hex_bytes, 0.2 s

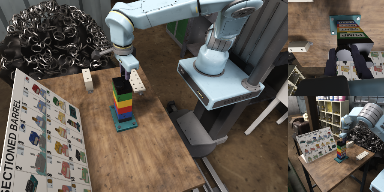R -48 443 554, 0 100 0, 52 0 -85, 28. Base. Camera 667, 5 72 70, 100 -7 0

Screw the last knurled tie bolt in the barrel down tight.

8418088017F9809C6BB5E800800800
